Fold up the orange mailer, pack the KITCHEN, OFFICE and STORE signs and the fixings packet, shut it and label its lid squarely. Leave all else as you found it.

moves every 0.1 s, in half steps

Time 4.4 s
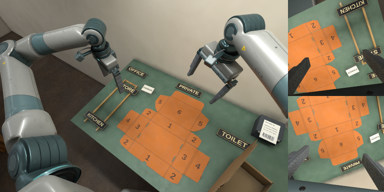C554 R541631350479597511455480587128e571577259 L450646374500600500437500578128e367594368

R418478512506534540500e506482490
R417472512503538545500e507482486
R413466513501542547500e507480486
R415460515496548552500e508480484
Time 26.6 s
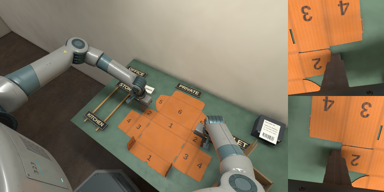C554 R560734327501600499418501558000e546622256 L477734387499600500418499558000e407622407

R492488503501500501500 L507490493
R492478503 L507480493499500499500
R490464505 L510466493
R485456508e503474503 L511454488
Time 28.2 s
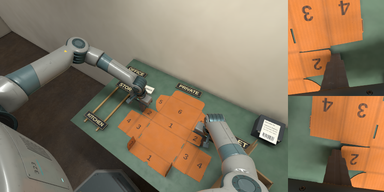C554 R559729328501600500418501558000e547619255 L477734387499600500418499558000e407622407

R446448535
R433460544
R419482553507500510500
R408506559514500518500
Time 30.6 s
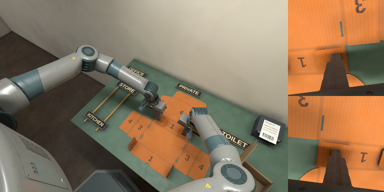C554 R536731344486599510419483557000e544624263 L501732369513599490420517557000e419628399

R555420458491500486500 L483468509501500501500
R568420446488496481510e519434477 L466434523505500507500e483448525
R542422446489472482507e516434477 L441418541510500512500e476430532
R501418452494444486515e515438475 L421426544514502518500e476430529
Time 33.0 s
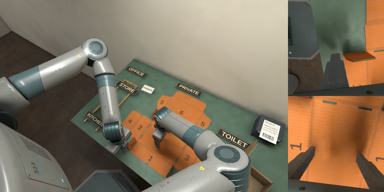C554 R506728335500600500442500418100e541616272 L454722319499600500558500582000e435613389

hold
hold
hold
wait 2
R500500497
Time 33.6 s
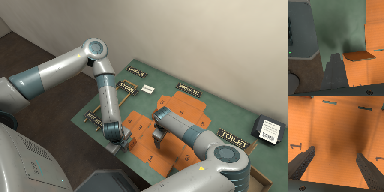C554 R506728335500600500442500418100e541616272 L454722319500600500558500582000e435613389

hold
hold
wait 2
L504500496
R499500499 L508500491500502500500
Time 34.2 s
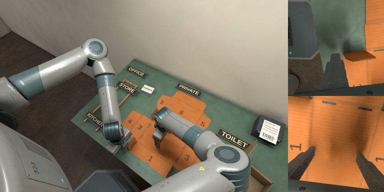C554 R507728335500600500442500418100e541616272 L454722318500600500558500582000e435613389

R504516496e497508503
R508532494 L504500496
R508542494 L506500505
R504540496 L511498515
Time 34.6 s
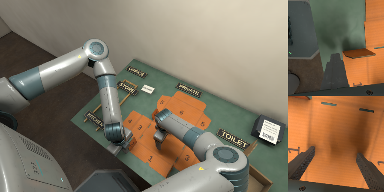C554 R508732335500600500442500418100e541618272 L456722318500600500558500581000e436613388

R500528497 L514488521e493476510
L515478525
L520470529
L524466536
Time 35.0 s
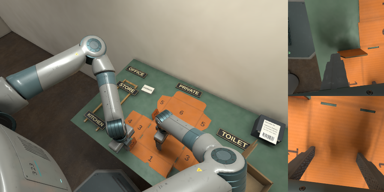C554 R508733335500600500442500418100e541619272 L458719321500600500558500581000e434609390

L529464543
L535468551
L541474559501500499500
L544480565
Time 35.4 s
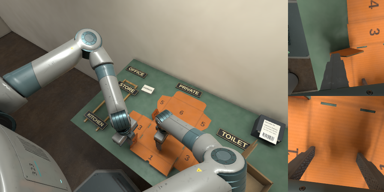C554 R508733335500600500442500418100e541619272 L463714327499600499558501581000e431603393

L545490566
L544502565e484490515
L541512562e485500513
L539520558e492508509
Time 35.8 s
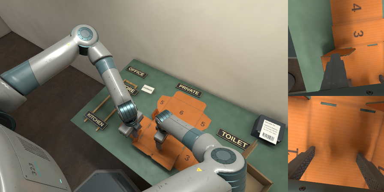C554 R508733335500600500442500418100e541619272 L470713337500600499558501581000e428600396

L533528550e495514506
R498512496500502500470 L527532541
R492476488 L517526526
R485432478500502500460e516452479 L506520514
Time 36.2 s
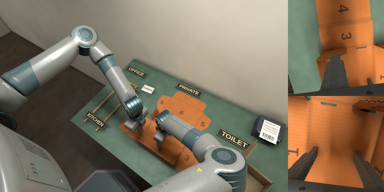C554 R508733334500600500442500419071e541619272 L475717344500600500558500581000e427602396

R476396459501500499475e524430465
R471380443501500499475e526418456
R465400417e526434445
R465428402e526452437 L493506496
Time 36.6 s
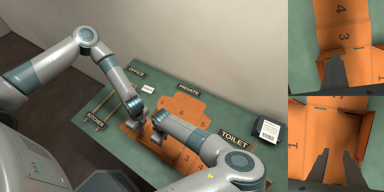C554 R504717327501600501442501419035e545608265 L475717345500600500558500581000e427602397

R468476411e519488447
R472518430e511518464
R480556457e501540490
R488570478
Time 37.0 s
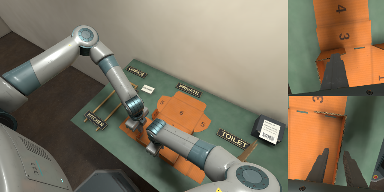C554 R500717314500600500441501419035e547608258 L475717345500600500558500581000e427602396

R495556493
R497534497500500500465
hold
R497506500
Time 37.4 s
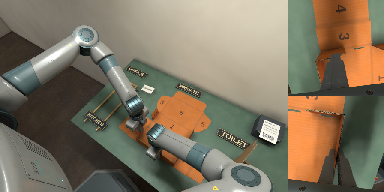C554 R499724313500600500442500419002e547613259 L476717345500600500558500581000e427602396

hold
hold
hold
hold
L503476511500500500540
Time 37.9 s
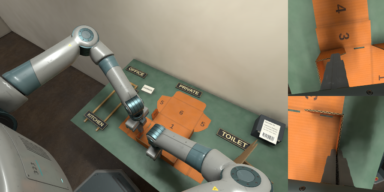C554 R499724313500600500442500419002e547613259 L476717345500600500558500581000e427602396

L517448529500500500540
L539444558500500500540
L557460582500500500540
L568484598500500500540e490504507
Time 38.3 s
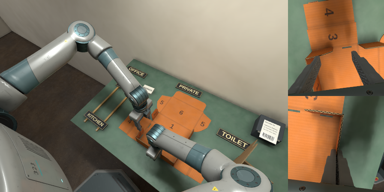C554 R499724313500600500442501419002e547613259 L482710354500600500559500581086e425598398

L573496607500500500515e497518503
L576500610e506522497
L571504603e508528494
L551524574e511540491
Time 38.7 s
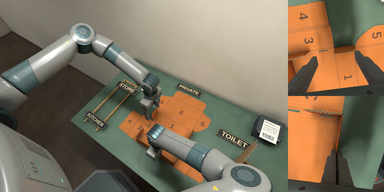C554 R499724313500600500442500419002e547613259 L494710371500600500558501581090e425600398

L529546543e512550490
L509566517e515554487
L500570503e512552487
L494552492e509538490
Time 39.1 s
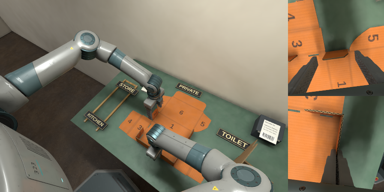C554 R499724313500600500442500419002e547613259 L497720374500600500559500581090e427608397

L486526482e504520496
L482500478e499500501
L482482478e496486504
L480468474e495476506
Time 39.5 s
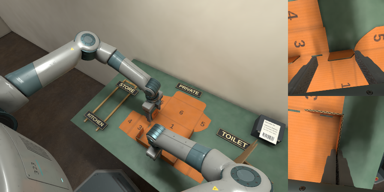C554 R499724313500600500442500419002e547613259 L494721371500600500559499581090e427609397

L475464469e495472506
L467464456e495472506
L462468449e496470504
L458476442
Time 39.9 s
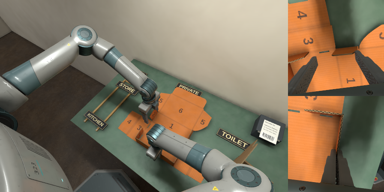C554 R499724313500600500442500418003e547613258 L491715366501600502558498581091e425603398

L453482438
L452496437
L452506437
L455518440
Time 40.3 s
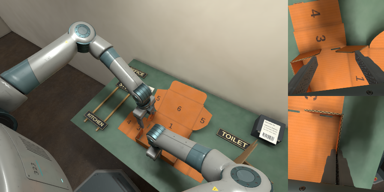C554 R499724313500600500443500418003e547613258 L484712357502600503558496581091e425599398

L457526444
L463536452
L470540462
L479540475
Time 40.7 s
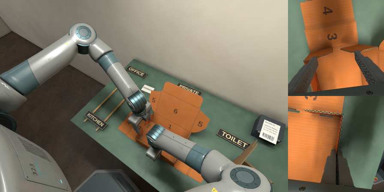C554 R499724313500600501443501418003e547613258 L479714350502600503558496581089e427600397

R500504503500502500527 L487538488
hold
hold
hold
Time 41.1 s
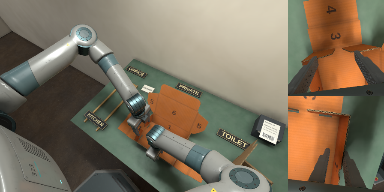C554 R499725313500600501442501418030e547614259 L479715348502600503558496581088e427601396

R500492503 L496528504492500503497
R500456503500502500500 Le497518503
R503422503500506500500 L496526504492500503503
R519416503500530500503
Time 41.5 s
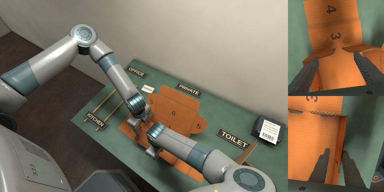C554 R499718313500600501440501420031e547611258 L479715348502600503558497581085e428600396

R536434506500556500505e511458467
R553462508499580501500
R561482507499594501500
R565494508499600501500
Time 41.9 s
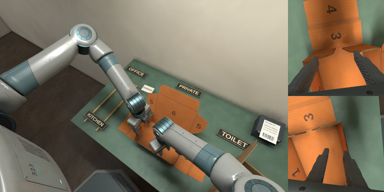C554 R507711314500600501412500452035e549606252 L479715348502600502558497581085e428600396

R568498508500602500504
R568496511500604500500e506504470
R570496510500604500500
R568496511500604500500
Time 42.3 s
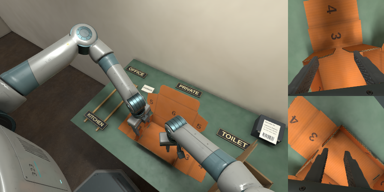C554 R518711315500600501400500507039e550607246 L479715348502600502558497581085e428600396

R567500510500602500503
R560508509500590500500
R550516508500574500500
R531516504500548500500
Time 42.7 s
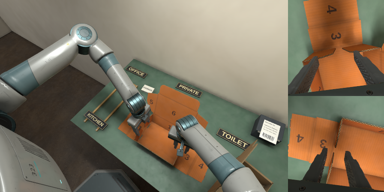C554 R528712316500600500415500552042e551610243 L479715348502600502558497581085e428600396

hold
R504504504
Re500492506
hold
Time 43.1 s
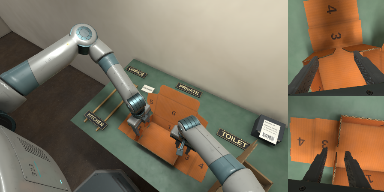C554 R529713316500600501419500558042e551611242 L479715348502600502558497581085e428600396

hold
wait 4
R500500503
R500500506
hold
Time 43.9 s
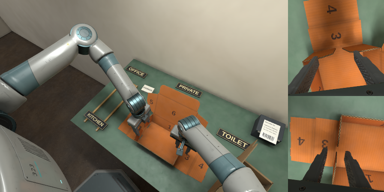C554 R529713317500600501419500558042e551610243 L479715348502600502558497581085e428600396

hold
hold
hold
L497526506493500505491
L496526504492500506479
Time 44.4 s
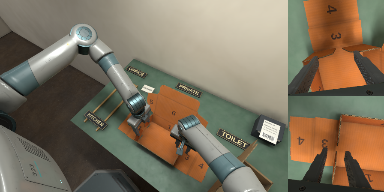C554 R529713317500600501419500558042e551610243 L479715348502600502558497581081e428600396

L494526503489500506500
L493518499490500505490
L493518499490500505500
hold
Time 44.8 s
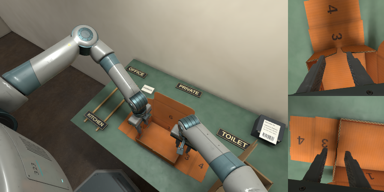C554 R529713317500600500419500558042e551610243 L478717349499600498558502581051e427602397

L494514497494500503500
R497500500
hold
hold
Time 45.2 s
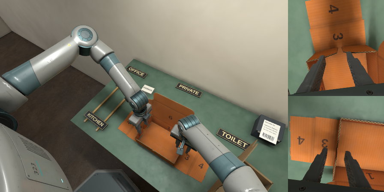C554 R529713317500600500419500558042e551610243 L478717348497600496558505581051e426602397

hold
R497532500
R499566501499498499500
R497594500
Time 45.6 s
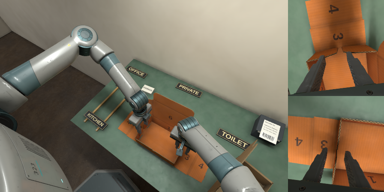C554 R529719317500600500418500558042e550612244 L478717348497600496558505581051e426602397

R497600503499498499488
R497586500
R499568501500498500460
R500542500500498500470
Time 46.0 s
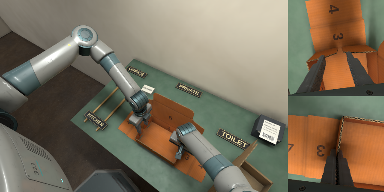C554 R529732317500600499418500557003e548621247 L478717348497600496558505581050e426602397

R500524500
R500524500
R501526499 L494510500
Re496508510 L485488502499494501500
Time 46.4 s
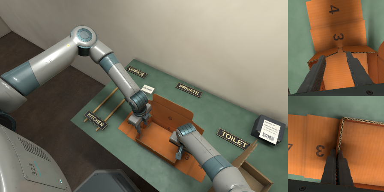C554 R529733317500600500417500556003e548622247 L477717348497600496558505581052e426603397

L471468508500482500491
L457464523500456500500
L445474536503430500491
L440490548503412500500
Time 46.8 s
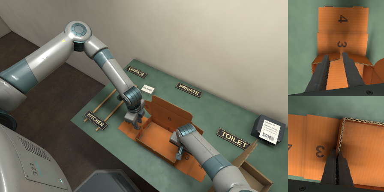C554 R529733317500600500417500556003e548622248 L471713352498600496536504593032e420599402

L437500554504402501490
L436506555503400503500e427506541
L436508555503398503491e427508539
L437508554501398501500e427508536
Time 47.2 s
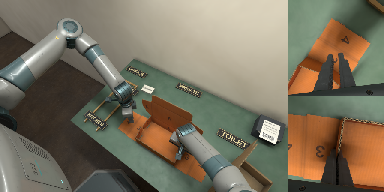C554 R529733317500600500417500556003e548622247 L461714361500600497482503598013e409600408

L437508554503398500494
L437514554504398501500
L437520554504402501495
L444530546501416501500e434532521
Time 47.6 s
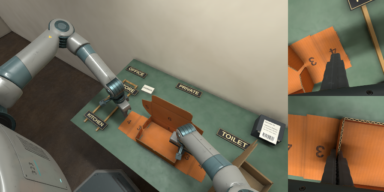C554 R529733317500600500417500556003e548621248 L451716369500600499433501574000e396602414

L452542537501436501500e452536513
L466560528501460501500e468542508
L477570519e479558502
L485558511e482550502
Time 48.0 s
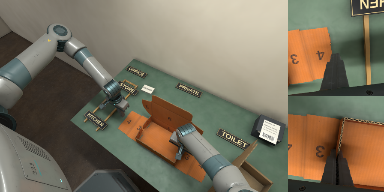C554 R529733317500600500418500557003e548622248 L446725374500600500418500557000e389609416

hold
hold
hold
L500500500
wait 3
L501500499
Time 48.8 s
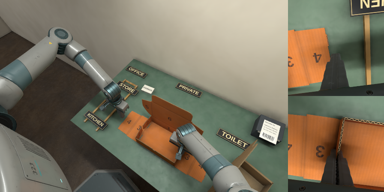C554 R529733317500600500417500557003e548622248 L445728375500600500418500557000e388613416

L504500498
hold
hold
hold
hold
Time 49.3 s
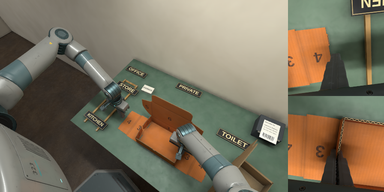C554 R529733317500600500417500557003e548622248 L445728374500600500418500557000e389613416

L499514499
L497530497500498500500
L497536497
L499534499
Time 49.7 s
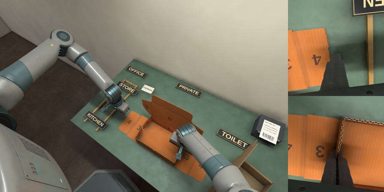C554 R529733317500600500417500557003e548622248 L445732374500600500417500556000e389616415

L501522499
L504510496
L510504493
L514500491
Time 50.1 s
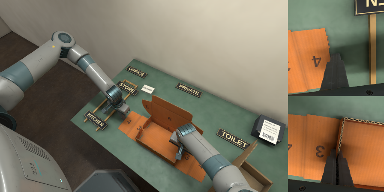C554 R529733317500600500417500557003e548622248 L446734374500600500417500556000e390618415

L514486491
L510470493500500497500
L514456491494500489500
L516450488486500479500e446476518
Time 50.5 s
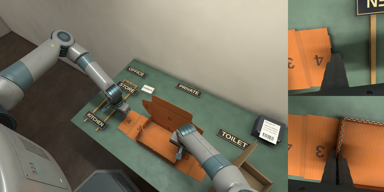C554 R529733317500600500417500556003e548622247 L447730373502600499417502556000e390616415

L521450486479500470500e426482519
L525452482476500464500
L532456477476500461500
L537464474476500461500
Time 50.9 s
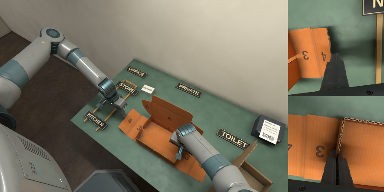C554 R529733317500600500418500557003e548622247 L450723371519597487419523554000e377614418

L541482473479500467500
L544504470483500474500
L544526470489500482500
L540536471492500488510
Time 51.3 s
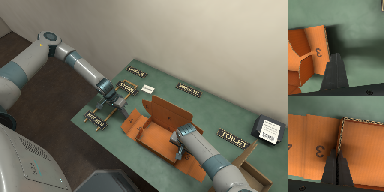C554 R529733317500600500418500557003e548622247 L457724366532592479424538552000e371618418

L536514476494500492509e522524493
L532484477495500493518e518500498
L531456469501500490500e513490501
L534444460505498488533
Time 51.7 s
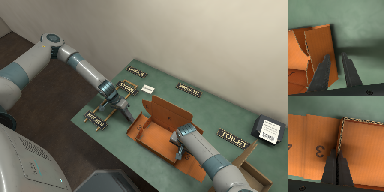C554 R529733317500600500417500556003e548622247 L461722363536591478425542551042e374620418

L537446447509498487500
L544456437514496485507
L553470427515496487500
L559484424518494486500e579550472
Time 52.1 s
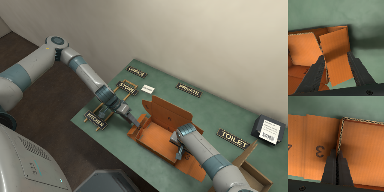C554 R529733318500600500417500556003e548622248 L468715353542589485427544553055e379624416

L558490428516494488500
L551494435517496491494
L540506447521496503500
L529514459525494515500
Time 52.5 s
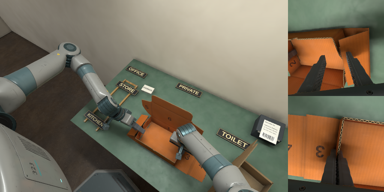C554 R529733318500600500417500556003e548621248 L476715344545589495427540555049e392631411

L517516475521496516500
hold
L503504497506498505500
L499502499
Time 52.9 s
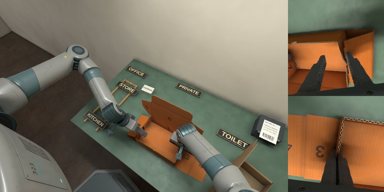C554 R529733318500600500417500556003e548621248 L477717341539592503424531557049e404632406

hold
hold
hold
hold
L490500507491496489511
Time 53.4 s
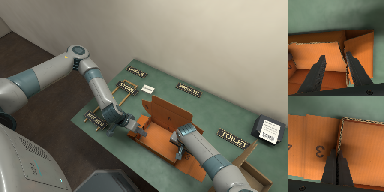C554 R529733318500600500417500556003e548621248 L477717341539592503424531557052e404632406

L477500517484492479500e411524529
L456504530481492477500e378526535
L442510539486494482492e377518534
L431520545495498493500e394508527
